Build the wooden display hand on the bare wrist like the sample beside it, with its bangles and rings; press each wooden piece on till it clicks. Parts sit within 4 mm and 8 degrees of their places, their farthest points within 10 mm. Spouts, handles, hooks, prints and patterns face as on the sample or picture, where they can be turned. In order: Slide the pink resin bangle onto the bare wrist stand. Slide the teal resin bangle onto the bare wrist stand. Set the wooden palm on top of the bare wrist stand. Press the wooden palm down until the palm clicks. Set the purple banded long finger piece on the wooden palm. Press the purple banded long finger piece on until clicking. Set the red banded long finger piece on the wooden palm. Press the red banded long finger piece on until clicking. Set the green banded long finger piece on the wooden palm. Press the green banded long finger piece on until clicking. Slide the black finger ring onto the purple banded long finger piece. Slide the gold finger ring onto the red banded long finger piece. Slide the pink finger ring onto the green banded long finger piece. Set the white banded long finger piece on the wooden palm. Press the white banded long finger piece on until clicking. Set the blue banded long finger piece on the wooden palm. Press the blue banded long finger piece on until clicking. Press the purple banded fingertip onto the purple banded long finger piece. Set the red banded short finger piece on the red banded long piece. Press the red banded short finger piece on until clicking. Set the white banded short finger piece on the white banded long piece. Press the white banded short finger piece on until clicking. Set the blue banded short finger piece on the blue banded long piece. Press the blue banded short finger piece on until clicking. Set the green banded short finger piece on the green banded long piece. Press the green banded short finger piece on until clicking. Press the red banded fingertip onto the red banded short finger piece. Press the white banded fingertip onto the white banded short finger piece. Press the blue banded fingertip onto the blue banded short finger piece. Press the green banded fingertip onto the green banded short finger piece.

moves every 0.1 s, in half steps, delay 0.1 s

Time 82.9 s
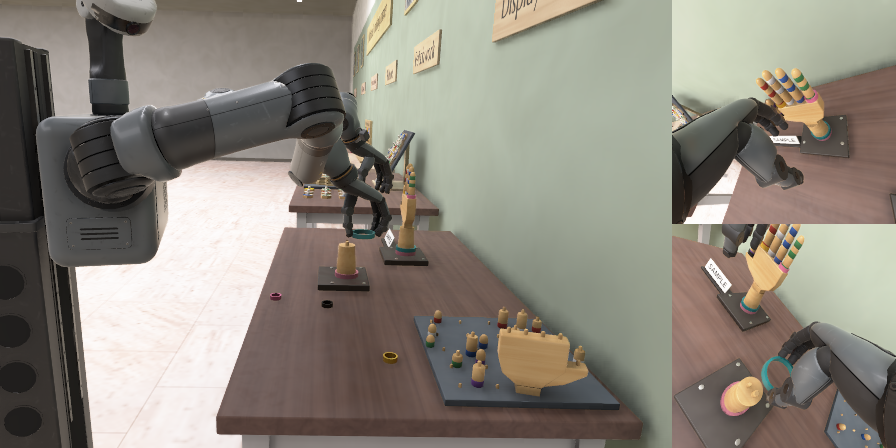C513 R514566536503600501591497540051t517511624i526578625m506578624r485571621e489493436 L528551587500600499420500440067t517496623i527412624m506412625r484412621e422498597

R468516506e499502513
R487516502
hold
hold
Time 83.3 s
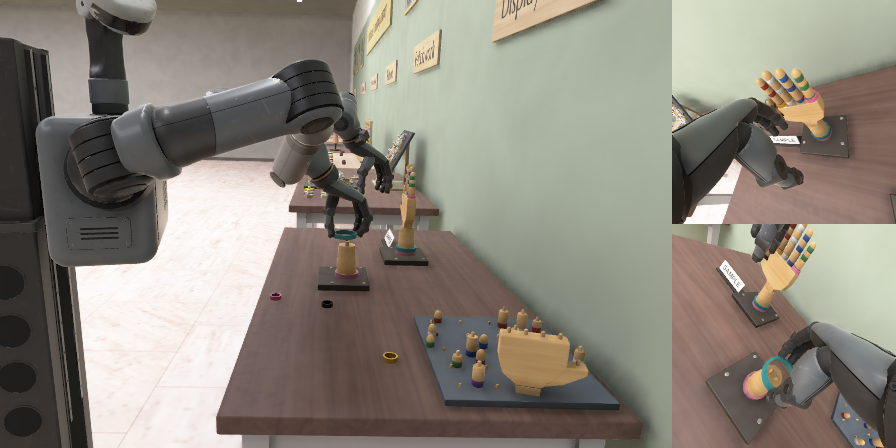C513 R507568537502600501591498540051t517511624i526578625m506578624r485571621e489494438 L528551587500600499420500440067t517496623i527412624m506412625r484412621e422498597

hold
R506500503
R512500505
R507506504
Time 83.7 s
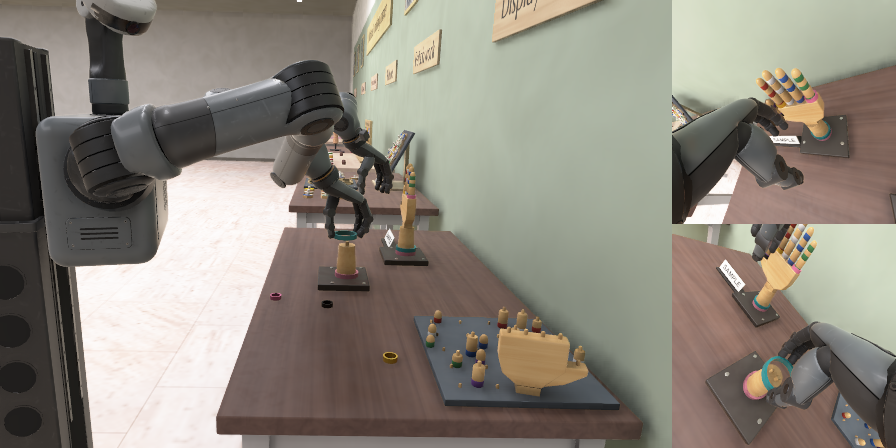C513 R508568537502600501591498540051t517511624i526578625m506578624r485571621e490494438 L528551587500600499420500440067t517496623i527412624m506412625r484412621e422498597

R500514500
R499522499
R499532499
R501548499
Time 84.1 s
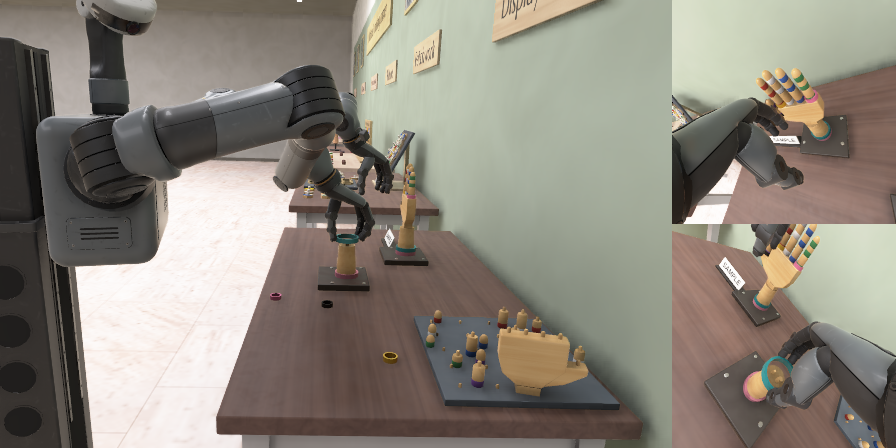C513 R508572538502600501591498541051t517511624i526578625m506578624r485571621e490497439 L528551587500600499420500440067t517496623i527412624m506412625r484412621e422498597

R501562499e505530515
R500566500e505534515
R500562500e505534513
R499542499
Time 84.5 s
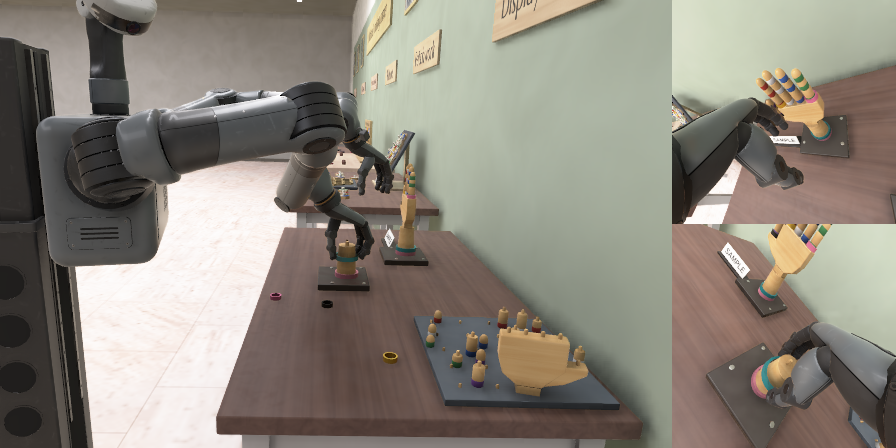C513 R509585537502600501591498540051t517511624i526578625m506578624r485571621e491504442 L528551587500600499420500440067t517496623i527412624m506412625r484412621e422498597

R499520499
R500508500
R500504500
hold
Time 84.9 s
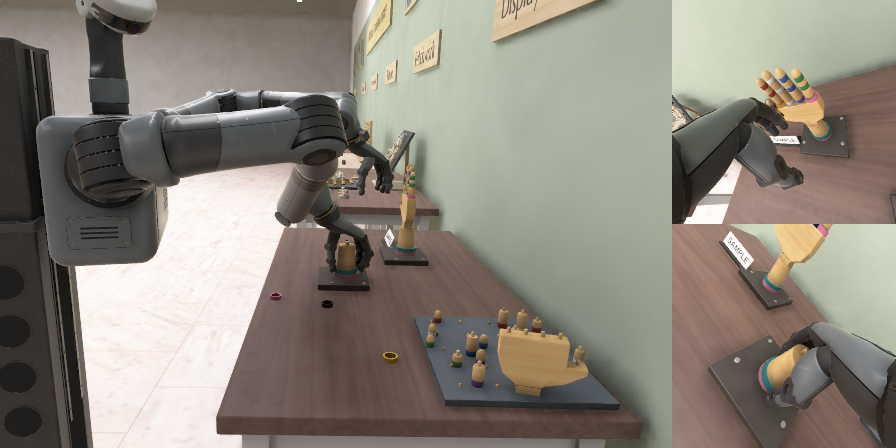C513 R509590537502600501591498541051t517511624i526578625m506578624r485571621e492506442 L528551587500600499420500440067t517496623i527412624m506412625r484412621e422498597

hold
R500502500t501506500i500497500m500498500
Rt500499500i500499500m500499500
Ri500501500m500501500r500501500
R499500499t500498500i500502500m500502500r500502500
R499498499t500498500i500503500m500503500r500503500
R500494500t500503500i500498500m500499500r500501500
R500478500t500508500i500495500m500497500r500501500
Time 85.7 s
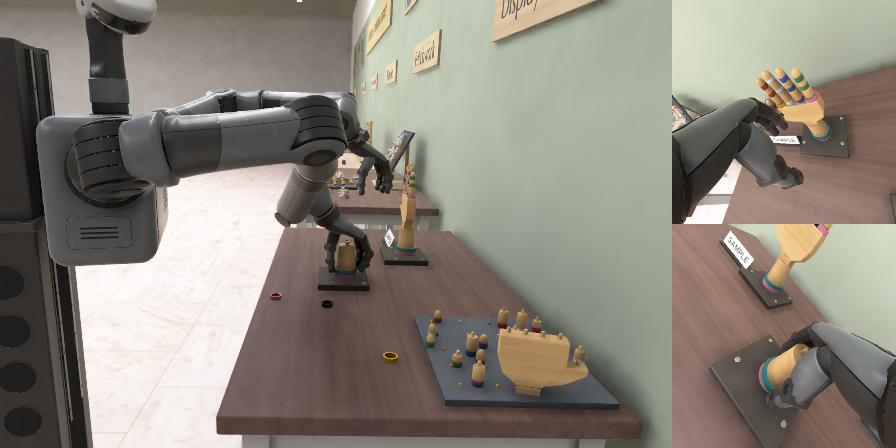C513 R508590537502600501591498540056t517508624i527580625m506581625r485574621e492506442 L528551587500600499420500440067t517496623i527412624m506412625r484412621e422498597

R500458500t501512499i499493499m500496499
R500434500t500501500i500499500m500499500e494460489
R500414500500502500500t500504500i500497500m500499500r500499500e490448488
R501402496500508500500t501508500i500495500m500497500e488446486
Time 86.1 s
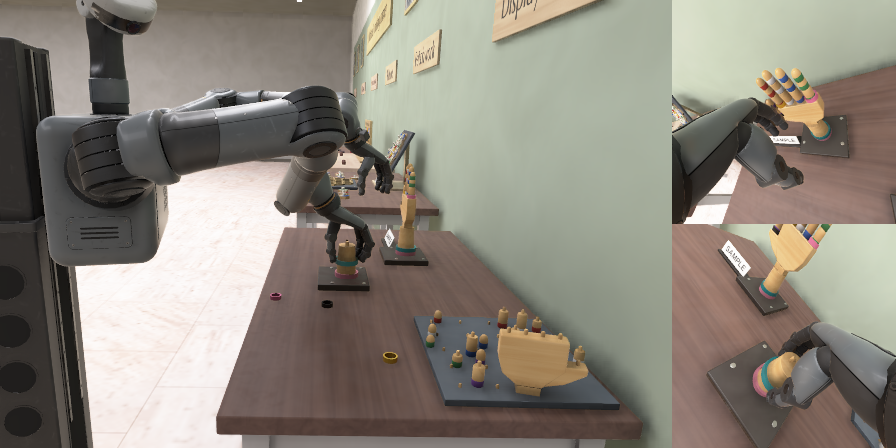C513 R509579537502600501591498540052t517510624i526579625m506579624r485574621e490498440 L528551587500600499420500440067t517496623i527412624m506412625r484412621e422498597

R507398490500516500500t501511499i499493499e487448485
R516408468499526501500t501511499e486452477
R526426448499532501500t501511499i499493499m500496499r500499500e489462468
R534448433500534500500e491472459
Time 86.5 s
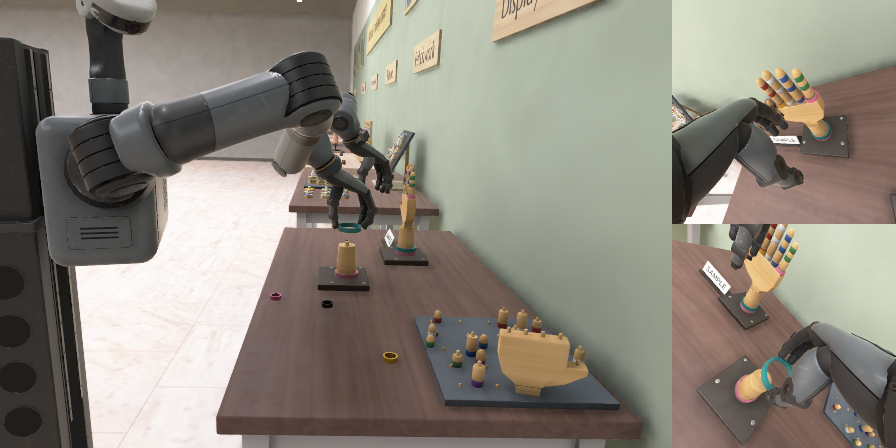C513 R511558532502600501597498526051t517511624i526578625m506579625r485573621e488488434 L528551587500600499420500440067t517496623i527412624m506412625r484412621e422498597

R539468425499536501500e494480456
R541480423499538501500e495488461
R539490425499538501500e496492463
R538496426499536499500e497496465
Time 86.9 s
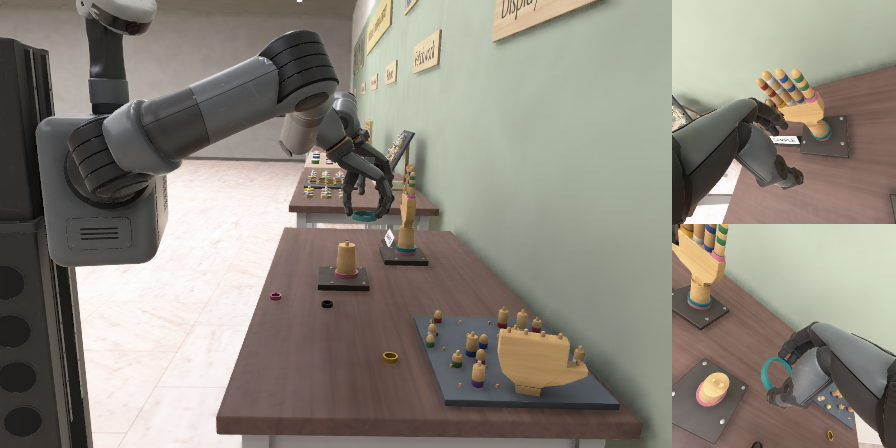C513 R520551516501600501600499498050t517511624i526578625m506579625r485572621e487484425 L528551587500600499420500441067t517496623i527412624m506412625r484412621e422498597

R536498428499536499500e497498470
R537502430499536501500e497500473
R535504432499536501500e498502476
R535506432499538501500e499502477
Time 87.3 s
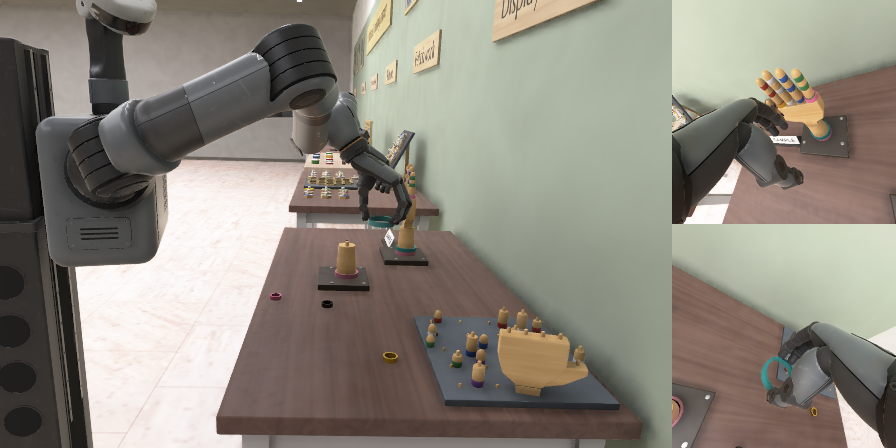C513 R528551500501600500596499471050t517511624i526578625m506579625r485572621e486484418 L528551587500600499420500440067t517496623i527412624m506412625r484412621e422498597

R534506433500538500500e499504480
R534508433500536500500e498504479
R534508433499536501500
R534508436499536501500
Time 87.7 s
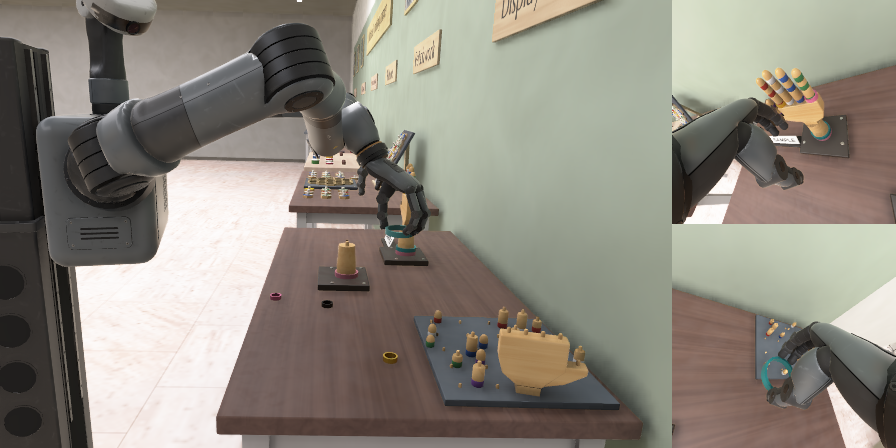C513 R536553486501600500584499445050t517511624i526578625m506579625r485572621e486485413 L528551587500600499420500440067t517496623i527412624m506412625r484412621e422498597

R534510436499536499500
R534512433499536499500
R533512435500536500500
R534512433500536500500e501506490
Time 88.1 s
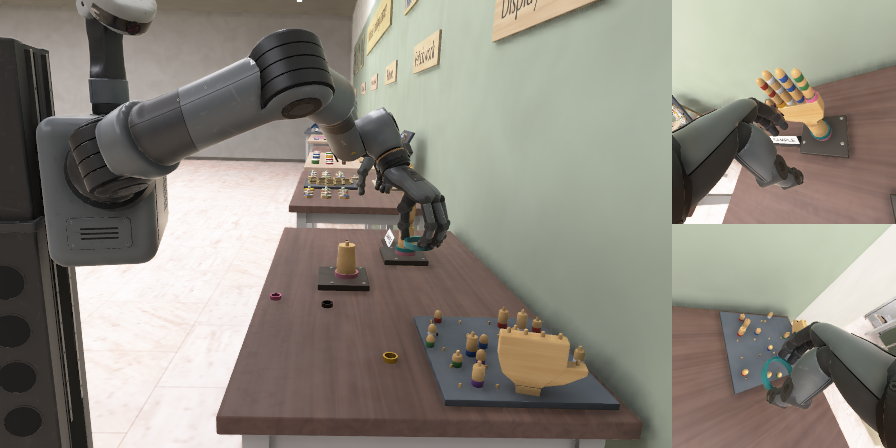C513 R543555471501600499565499424050t517511624i526578625m506579625r485572621e486488410 L528551587500600499420500440067t517496623i527412624m506412625r484412621e422498597

R534512433500536500500e501506493
R534512433500536500500e503510494
R534514433500536500500
R535514432500538500500
